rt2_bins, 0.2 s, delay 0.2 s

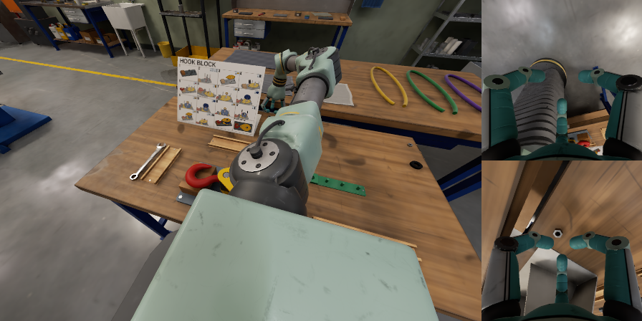R 105 -833 867, 8 -4 -100, -12 99 -5, 28, tips 0 -22 133, 19 11 133, -19 11 133. L 415 408 1055, 0 0 -100, 100 9 0, 57, tips 0 36 138, 32 -18 138, -32 -18 138. Base. Head -73 50. Camera 45 -75 1352, 19 -61 -77, -96 -29 0

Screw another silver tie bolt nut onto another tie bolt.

0 128 128 128 128 128 128 205 128 128 128 128 128 128 128 128 128 128 128 128 128 128 128 153 128 128 128 128 128 128 128 128 128 128 128 128 128 128
